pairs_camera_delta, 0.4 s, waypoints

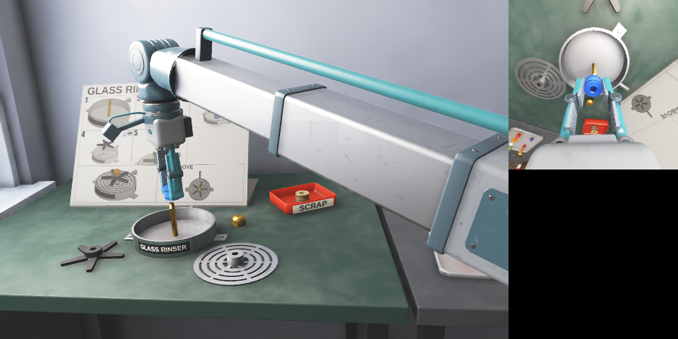R -151 34 810, 6 95 29, -51 -22 83, 29. Base. Camera 362, -6 -95 -29

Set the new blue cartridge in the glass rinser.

position x=-3 y=+5 z=+1 rotation rx=+0.1 ry=-0.1 rz=+0.2 grip=-29
